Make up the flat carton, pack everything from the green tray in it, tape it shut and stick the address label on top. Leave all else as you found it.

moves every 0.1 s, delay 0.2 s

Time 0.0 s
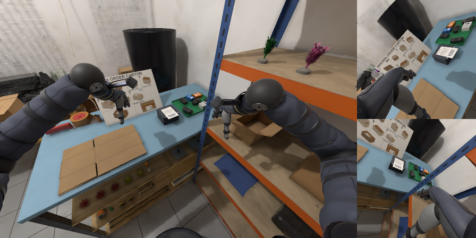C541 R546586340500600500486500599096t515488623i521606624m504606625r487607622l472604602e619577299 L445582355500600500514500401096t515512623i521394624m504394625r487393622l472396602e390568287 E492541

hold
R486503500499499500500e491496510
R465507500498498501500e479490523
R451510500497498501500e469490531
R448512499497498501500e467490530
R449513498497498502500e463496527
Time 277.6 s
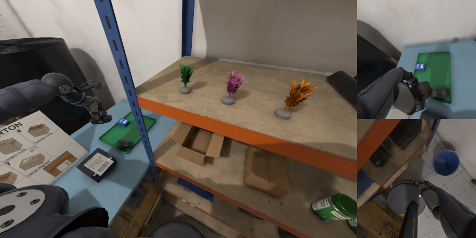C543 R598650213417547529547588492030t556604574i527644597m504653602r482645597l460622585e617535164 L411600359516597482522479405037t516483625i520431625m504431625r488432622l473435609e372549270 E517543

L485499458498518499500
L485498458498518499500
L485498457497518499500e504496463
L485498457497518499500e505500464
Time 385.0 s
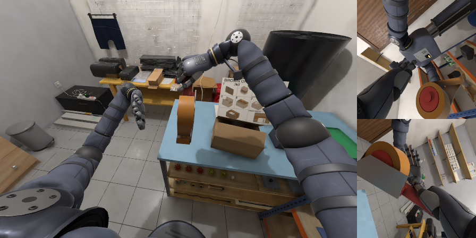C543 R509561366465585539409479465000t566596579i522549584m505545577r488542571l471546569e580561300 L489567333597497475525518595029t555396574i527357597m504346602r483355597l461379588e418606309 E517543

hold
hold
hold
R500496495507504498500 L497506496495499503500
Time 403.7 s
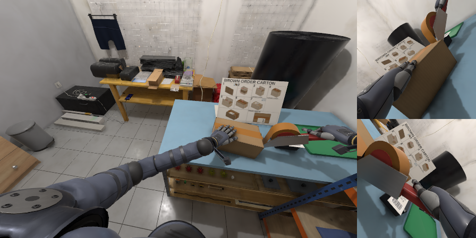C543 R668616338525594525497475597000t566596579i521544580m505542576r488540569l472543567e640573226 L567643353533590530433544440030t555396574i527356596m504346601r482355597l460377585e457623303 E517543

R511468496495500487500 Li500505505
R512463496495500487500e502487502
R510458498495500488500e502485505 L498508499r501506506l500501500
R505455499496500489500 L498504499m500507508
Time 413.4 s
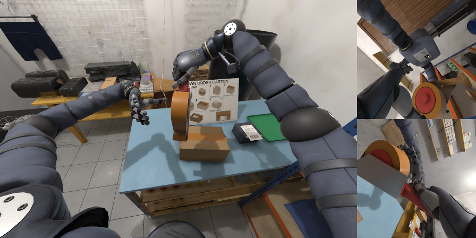C543 R506557368472587541406485469000t566596578i522543580m505542575r488540569l472543567e579553300 L488566334597498476524516596096t515532611i521375611m504374612r487374609l470378587e396570312 E517543

Lt500503498i500499500m500500501
Li500499499
R501499499
L501500499
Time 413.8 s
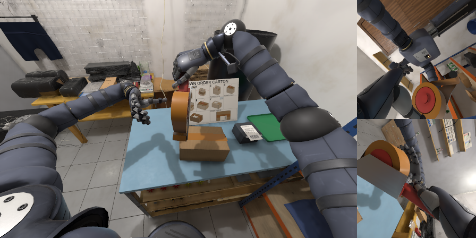C543 R506557368472587541406485469000t566596578i522543580m505542575r488540569l472543567e579553300 L488566334597498476524516596096t515529613i521377613m504376613r488375610l471380588e396570312 E517543

R501499498
hold
hold
R500499499
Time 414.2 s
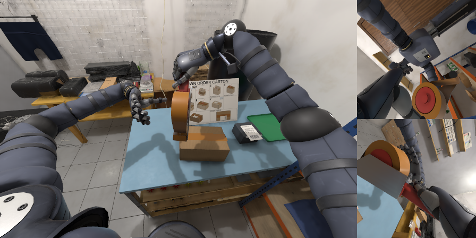C543 R506557368472587541406485469000t566596578i522543580m505542575r488540569l472543567e579554300 L488566334597498476524516596096t515531611i521376612m504375613r488375610l471380588e396570312 E517543

L502500499
L508501498500501499500
L516502497
L524503497500501499500
L527503497500501498500
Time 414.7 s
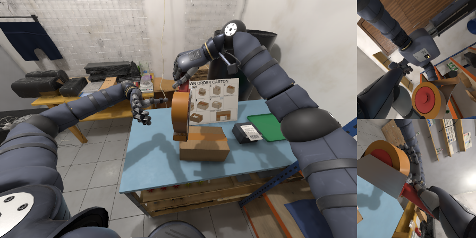C543 R507558368472587541406485469000t566596578i522543580m505542575r488540569l472543567e580554300 L489566333597497475525516596096t515531611i521376612m504375613r488375610l471380588e397570313 E517543

L524502497500501499500
L519501497
L513500497500500500500
L507499498
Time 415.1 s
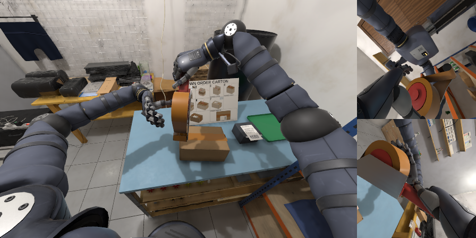C543 R506558368472587541406485469000t566596578i522543580m505542575r488540569l472543567e579554300 L500568332596496474527515595096t515531611i521376612m504375613r488375610l471380588e403573317 E517543

L503499499
hold
hold
Lt500498501i500501501m500503502r500504502l500499500
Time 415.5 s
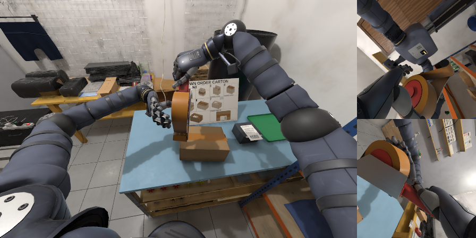C543 R507558368472587541406485469000t566596578i522543580m505542575r488540569l472543567e579554300 L504568332596496473527515595096t515531611i521376612m504375613r488375610l471380588e405574319 E517543

Lt500495503i500503503m500505504r500506504l501501502
Li500504503m500505504r500505504
Li500504504m500505504r500504503l501504504
Lt500499501i500505503m500506503r500505503l501505505
Lt500499501i500505504m500506504r500505503l500505505
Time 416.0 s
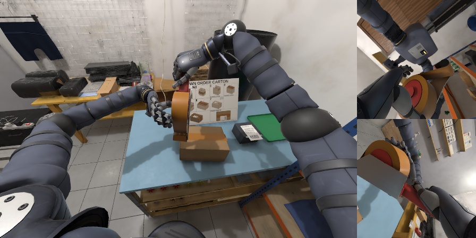C543 R507558368472587541406485469000t566596578i522543580m505542575r488540569l472543567e579554300 L504568332596495474527515595096t515527614i521379614m504380617r488380613l471381590e405574319 E517543

Lt500504498i500506504m500505503r500504503l500505504
Lt500505497i500505503m500504503r500504503l500505504
Li500507504m500505503r500504503l500504503
Lm500505503r500505503l500504503
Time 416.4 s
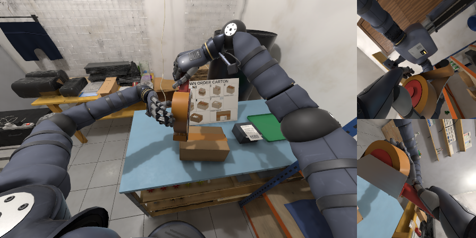C543 R507558368472587541406485469000t566596578i522543580m505542575r488540569l472543567e579554300 L504568332596495474527515595096t515527615i521385619m504387622r488385617l472387596e405574319 E517543

Li500505503m500506502r500505503l500504503
Li500506503m500506501r500506502l500506504
Li500506502m500505500r500506501l500505503
Li500501500m500505500r500505500l500504502
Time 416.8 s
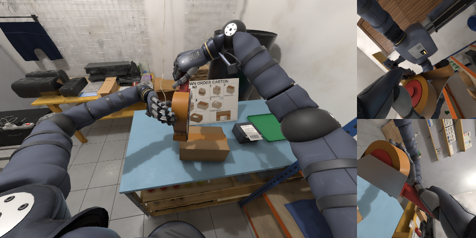C543 R507558368472587541406485469000t566596578i522543580m505542575r488540569l472543567e579554300 L504568332596495474527515595096t515531612i521391623m504393625r488391621l472393600e405574319 E517543

Lt500498501i500501500m500501500r500505500l500503502
Rl500500498 Lt500488506i500506502m500504501
Lt501476511i500515504m500508501
Lt502464511i499523504m500513501r500506501
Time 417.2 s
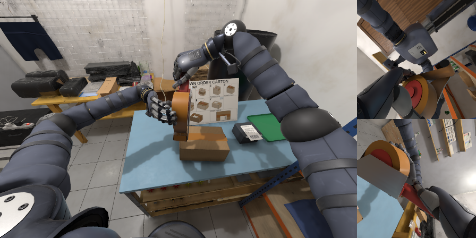C543 R507558368472587541406485469000t566596578i522543580m505542575r488540569l472543567e579554300 L504568331596495474527515595096t515529613i521395624m504396625r488399622l472399604e405574319 E517543

Lm500513501r500507501
Lt501468506i499525504m500517500r500508501l500503501
Lm500519500
Ri500499494 Li499527504
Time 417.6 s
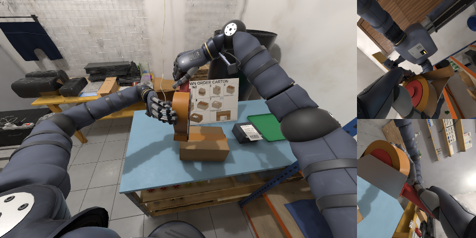C543 R507558368473587541406485469000t566596578i522543580m505542575r488540569l472543567e579554300 L504568332596496474527515595096t516515621i521399625m504397626r487399622l472400605e405574319 E517543

Lt499474503i499529504
hold
Rm500501494
hold
Lt499475503r501510502
hold
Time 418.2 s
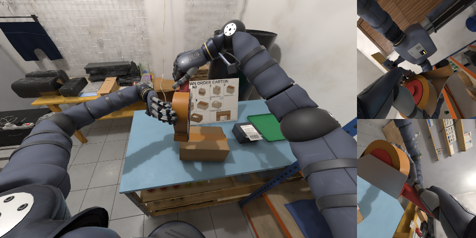C543 R506558367473587540406485469000t566596578i522543580m505542575r488539569l472543567e579553300 L504567332596496474527514595096t516512623i522396625m504396626r487398621l472403606e405573319 E517543

hold
Lt499476503i498529504
hold
Lt499477503i498530504
hold
R500499500500501501500m500500495r500501496
Ri500503501m500503503r500502503l500501503 Lt499478503m500521500
Ri500516515m500516523r500514523l499507513
Ri501532523m500533532r499530533l497520522
R500499499500500500500i501533520m500537528r499535528l497523519
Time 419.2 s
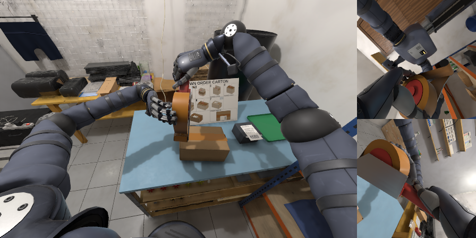C543 R507558368472587541406485470000t566596578i522544582m505543578r489540572l472544569e580554300 L504568332596496474526514595096t516513622i521396625m504396626r487398622l472403606e405574319 E517543

Ri501525510l498515509
Ri501510502m500513504r499512504l499508503 Lt492478502i499532504r502508501
Rr499504501
Ri500499500 Lt491478502
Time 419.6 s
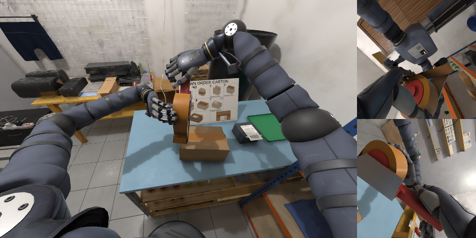C543 R507557368472587541406484470000t565596579i523579605m505580611r488574605l469565590e580554300 L504568332596496474527515595096t521513623i521396625m504397626r487400622l472403606e405574319 E517543

Ri500499500l500501500
Lt490478502i500532504m501521500
hold
Lt489477502r502509501
hold
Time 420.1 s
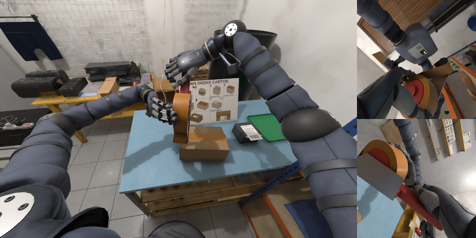C543 R507558368472587541406484470000t565596579i523580605m505584611r487578606l468569591e580554300 L504568332596496474527516595096t521512623i522396625m504396626r488399622l472403606e405574319 E517543

hold
hold
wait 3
R500499498500498501500
R499498496500496503500
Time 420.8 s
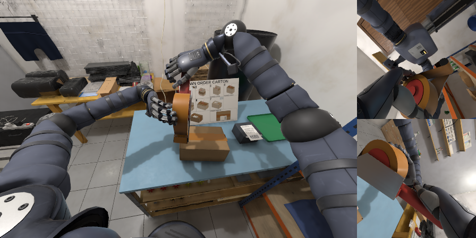C543 R507558368472587541406484470000t565596579i523580605m505584611r487578606l468569591e580554300 L504568332596496474527516595096t520512623i522396625m505396626r488399622l472403606e405574319 E517543

R499498495500495503500
R499496494500496502500 Lt489476502m500520500r502509501
R498493492500497502500
R497490490
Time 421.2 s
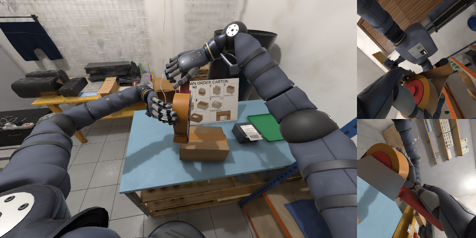C543 R506557366467586539408481464000t565596579i523580605m505584611r487578606l468569591e579555300 L504568332596496474527516595096t520512623i522396625m505396626r488399622l472403606e405574319 E517543

R500487488
R507483487
R519481487
R531480487
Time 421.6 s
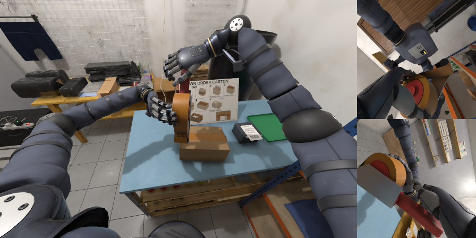C543 R506552362465586538409480463000t565596579i523580605m505584611r487578606l468569591e581554300 L504568332596496474527515595096t518512623i522396625m505396626r489398622l472403606e405574319 E517543

R538479487
R540478488e523492490
R534482490e520490491
R524487492
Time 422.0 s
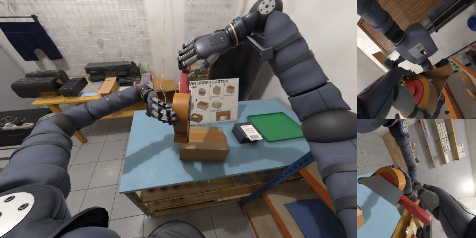C543 R517544357465585539409480463000t565596579i523580605m505584611r487578606l468569591e589552297 L504568332596496474527516595096t518512623i522396625m505396626r489398622l472403606e405574319 E517543

R512493496
R504498499
hold
hold
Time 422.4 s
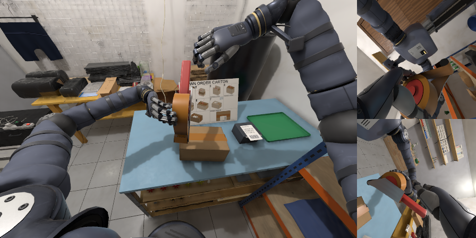C543 R529538354465585539409480463000t565596579i523580605m505584611r487578606l468569591e595550294 L504568332596496474527515595096t518512623i522396625m505396626r489398622l472403606e405574319 E517543

R506505493497506501500 L495505503499493497500
R512510487494513502500 L490511507497486494500
R515512485493516502500 L487513509495484493500
R514512484493516502500 L488513510494484493500t492476502m501521500
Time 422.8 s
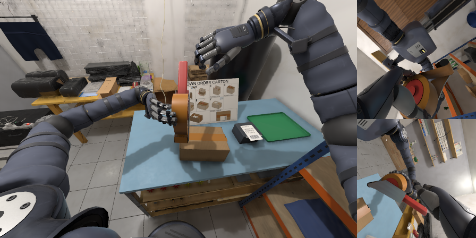C543 R530540352466586538408479466000t565596579i523580605m505584611r487578606l468569591e598551293 L503569332597494478523516596096t518512623i522396625m505396626r489398622l472403606e404575317 E517543

R514513485493516501500 L489514512494484493500
R514513485492516502500 L489514513493485493500
R515512485492516502500e524505480 L489514513491486494500
R515512485493516502500 L490514513490486494500e489502487
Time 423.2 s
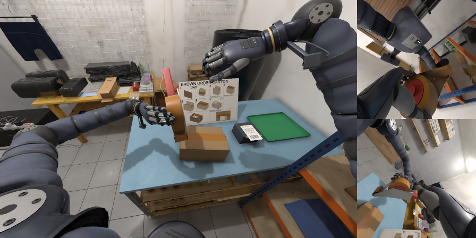C543 R537546345474590536404474496000t565596579i523580605m505584611r487578606l468569591e609557286 L497576339598481506498525597096t518512623i523396625m506396626r489398622l472403606e395578309 E517543

R515511485493515502500 L490514514490486494500e492502489
R515512485493515501500 L490514515489487495500
R515512486493516501500 L491515516488488495500
R514512486493516502500 L491514517487489495500
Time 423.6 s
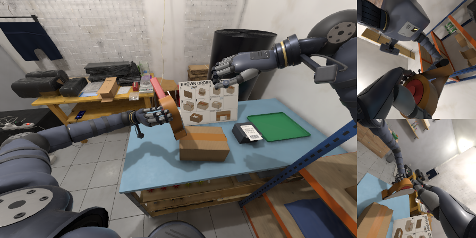C543 R544552339480593531407472523000t565596579i523580605m505584611r487578606l468569591e620560277 L492582347592476530481541589096t518512623i523396625m506396626r489398622l472403606e390580303 E517543

R514512486492516502500 L492514518486489496500
R515512485492516502500 L492513518486490496500
R515512485493515501500 L493513518486491497500
R515512486493515501500 L493513519485491498500t493477502m500521500
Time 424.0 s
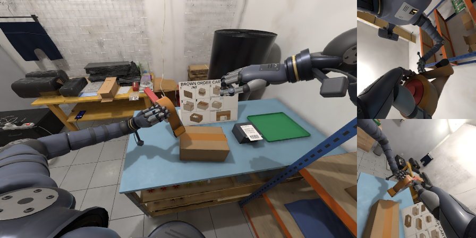C543 R551557332484596525416474548000t565596579i523580605m505584611r487578606l468569591e627561267 L488589356584479551470560574096t518512623i523396625m506396626r489398622l472403606e389583299 E517543

R515512486492516502500 L493513520484491498500
R515512486492516502500 L493513520484492498500
R515512486493516501500 L494511520484493499500
R515512486493516501500 L494511520484493500500
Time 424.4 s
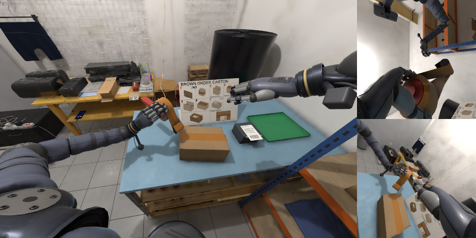C543 R557562327487597518429478567000t565596579i523580605m505584611r487578606l468569591e633561258 L485595364576488564465575556096t518512623i523396625m506396626r489398622l472403606e389586297 E517543

R515512485493516501500 L494511520484493500500
R515513485493515501500 L494511520483494500500
R515513486492515502500 L495511521483494501500
R514511487493515502500 L495510520485494502500
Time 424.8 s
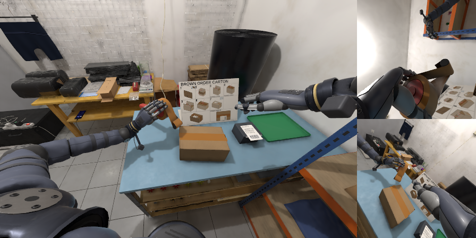C543 R563568320488599510449485585000t565596579i523580605m505584611r487578606l468569591e637561250 L482601374569505572461587531096t518512623i523396625m506396626r489398622l472403606e389587297 E517543

R509507492496509501500 L497505511491497501500
R503502497 L499500503
hold
R500499500500500499500
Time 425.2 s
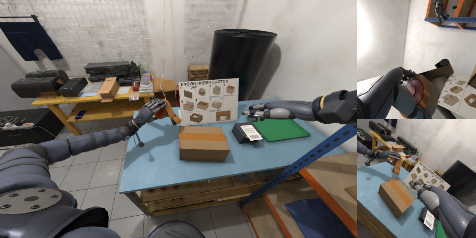C543 R569573315487599504467492594000t565596579i523580605m505584611r487578606l468569591e639561243 L480607382564522574459591508096t518512623i523396625m506396626r489398622l472403606e389586297 E517543

hold
R500499499
hold
hold
L500498499
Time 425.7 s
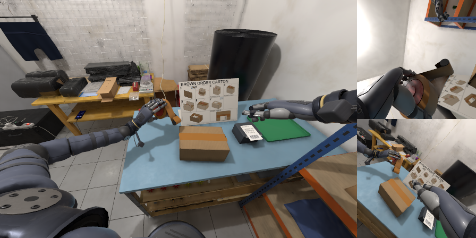C543 R569572315488599503467493594000t565596579i523580605m505584611r487578606l468569591e639561243 L480607382563522574459591509096t518512623i523396625m506396626r489398622l472403606e389586297 E517543

L500498499500500501500
hold
R500500499 L500498500
hold
hold
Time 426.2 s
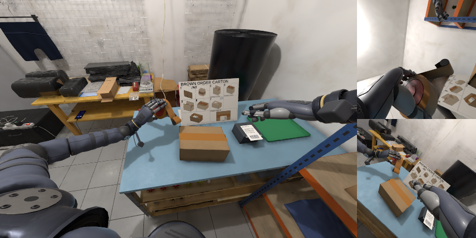C543 R569572315488599503467493594000t565596579i523580605m505584611r487578606l468569591e639561243 L480606382563523574458590508096t518512623i523396625m506396626r489398622l472403606e389586297 E517543

R507505494497507501500 L498504509493497501500
R513511488494514502500 L496508518486495502500
R516513485493516502500 L496509521483495503500e501493506
R516513485492516501500 L497509521483495504500
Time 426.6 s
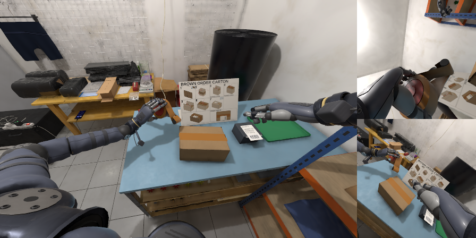C543 R571574313487599501474495596000t565596579i523580605m505584611r487578606l468569591e639561242 L479608385561529574457590500096t518512623i523396625m506396626r489398622l472403606e389586297 E517543

R516512486492516501500 L496509522483495505500
R514512487493514501500 L496510522483495505500
R509507491496509501500 L496509522484495506500
L498509522484495506500
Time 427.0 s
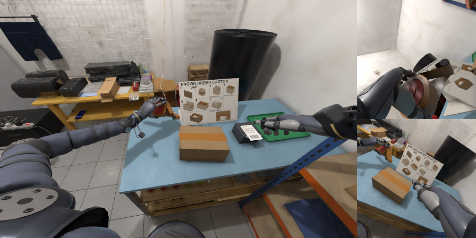C543 R578580307484598493498506600000t565596579i523580605m505584611r487578606l468569591e641561235 L477614395553551567453584473096t518512623i523396625m506396626r489398622l472403606e390584300 E517543

L498508522484495506500
L498509522484495507500
L498508521486496507500
R500500499 L499507519487496507500
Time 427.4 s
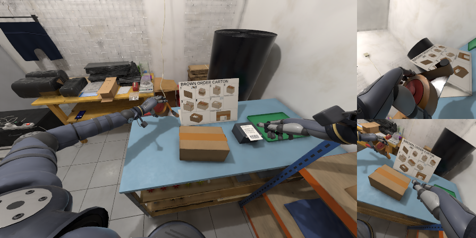C543 R579581305483598492503509600000t565596579i523580605m505584611r487578606l468569591e641561232 L476619404543572555449570450096t518512623i523396625m506396626r489398622l472403606e394582306 E517543

L499504517489496507500
L500504514491497506500
L499503512492497505500
L499502512492497505500t494477502m500521500
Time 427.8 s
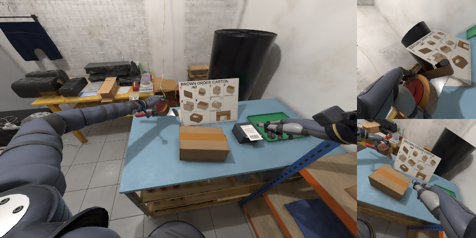C543 R579581305483598492503509600000t565596579i523580605m505584611r487578606l468569591e641561232 L475624411533584543446555436096t518512623i523396625m506396626r489398622l472403606e400571316 E517543

L499502511493498505500
L498500510495499504500e533461518
Re500497499 L497500509495499504500e531471514
L498501508494498504500e527480510
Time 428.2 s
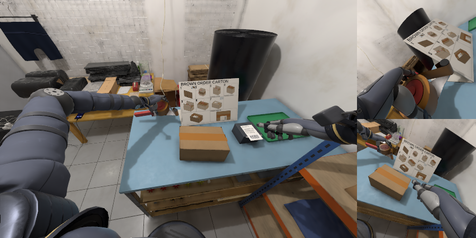C543 R579581305483598492503509600000t565596579i523580605m505584611r487578606l468569591e641561232 L475626415526590534446543428096t518512623i523396625m505396626r489398622l472403606e411555324 E517543

L499501508495498504500e521492509
L500502507495498504500e515497505
L500503507495498504500e513501505
L501501508495498504500e512502504
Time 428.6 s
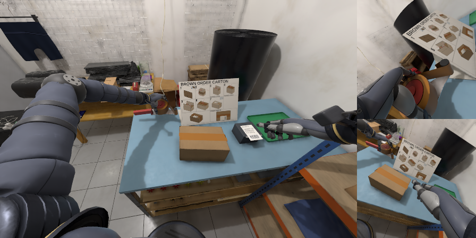C543 R579581305483598492503509600000t565596579i523580605m505584611r487578606l468569591e641560232 L474628420519594527445533423096t518512623i523396625m505396626r489398622l472403606e422546329 E517543

L500501507495498504500e512504505
L499502507495497504500e512504504
L499503507495497504500e514504504
L500505506497498503500e511506503
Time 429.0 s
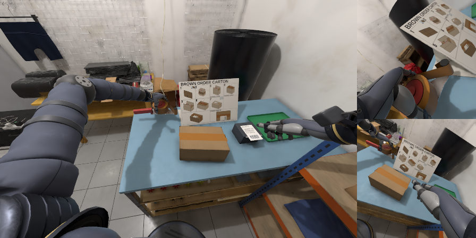C543 R579581305483598492503509600000t565596579i523580605m505584611r487578606l468569591e641560231 L474629423513597519446523419096t518512623i523396625m505396626r489398622l472403606e428548331 E517543

L500511502e504513503
L500518500500500501500e500520502
Re500502500 L499524499e500524500
L499523499
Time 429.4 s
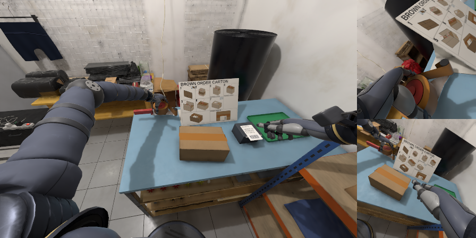C543 R579581305483598492503509600000t565596579i523580605m505584611r487578606l468569591e641560232 L473634425510598516447518417096t518512623i523396625m505396626r489398622l472403606e432552333 E517543

L499518500
L500512499
L501506499
L500502500
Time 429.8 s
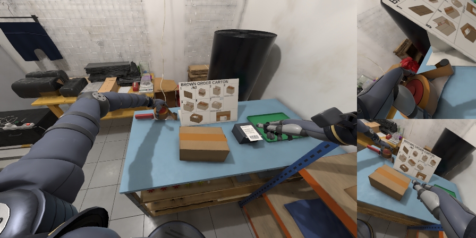C543 R579582305483598492503509600000t565596579i523580605m505584611r487578606l468569591e641561232 L473645425509598515447518417096t518512623i523396625m505396626r489398622l472403606e433563333 E517543

hold
L500499499
hold
Lt495477502i498529504m500519500r501509502l501502501
Lt498488503i499514504m500510501r500504501l500500501
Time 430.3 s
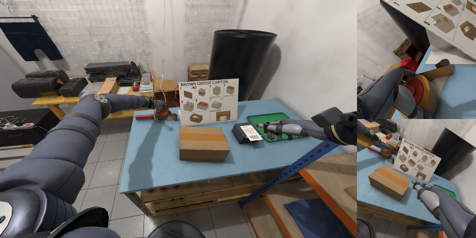C543 R579582305483598492503509600000t565596579i523580605m505584611r487578606l468569591e641561232 L473646425509598516447518417096t518512623i523396625m505396626r489398622l472403606e433565333 E517543

Lt500501500i500500501m500500501r501500500
Lt500501500i501500500m500499500r500499500l500498499
Lt499500500i500499500m500497498r500497500l500496498
Lt500501500i500497499m500496497r500496500l500494497
Lt499504498i499490495m500491494r500492497l499490495
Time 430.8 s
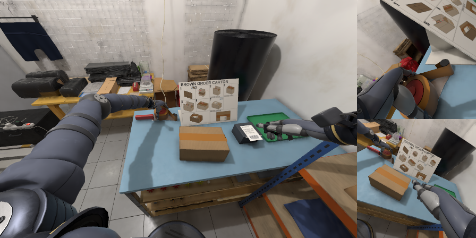C543 R579582305483598492503509600000t565596579i523580605m505584611r487578606l468569591e641561232 L473646425509598516447518417096t518516622i523393624m505395626r489397622l472404607e433564333 E517543

Lt498511493i499484490m499485490r500489493l500484489
Lt498517487i499485490m499483489r499486490l499482486
L500500500t500515488i499488491m499490493r499490493
Lt500505496m500497498r499491494
